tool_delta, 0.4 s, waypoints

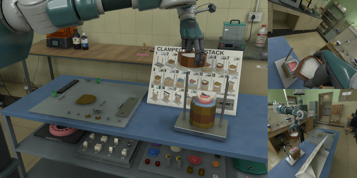R 220 248 821, 0 100 -1, 8 -1 -100, 81, tips 15 0 125, 24 95 126, 6 96 125, -10 43 56, -22 42 51. Base. Camera 1397, -1 41 91, 100 2 0

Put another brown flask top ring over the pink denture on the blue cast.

R541527504500500544485t502535498i498481501m500481498r500500500l500500500 B500500500
